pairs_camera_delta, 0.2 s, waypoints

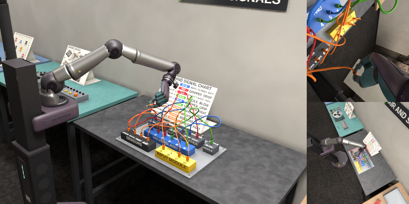R -9 11 1591, -83 55 2, 41 64 -65, 1, tips 15 36 124, 20 58 126, 7 45 62, -10 43 56, -22 42 51. Base. Camera 1726, 2 -92 -40

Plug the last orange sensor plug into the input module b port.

position x=+41 y=+22 z=-44 rotation rx=+0.8 ry=-11.6 rz=-4.5 grip=-1 thumb thumb_x=+7 thumb_y=+22 thumb_z=-9 index index_x=+0 index_y=-23 index_z=-11 middle middle_x=+0 middle_y=+0 middle_z=+0 ring ring_x=+0 ring_y=+0 ring_z=+0 little little_x=+0 little_y=+0 little_z=+0 | base forward=+0 left=+0 turn_left=+0.0
